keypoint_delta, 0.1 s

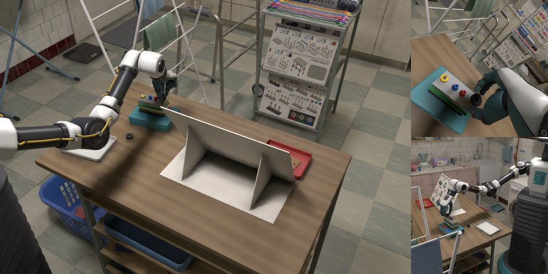R -166 861 1249, 0 100 -1, 24 1 97, 31, tips 14 24 124, 24 70 126, 6 70 125, -10 40 64, -22 40 57. Base. Camera 993, 0 65 76, 100 1 0

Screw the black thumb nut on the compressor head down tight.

R501501500515501504483500498t499500500i500500500m500500500r500500501l500500502 B500500500
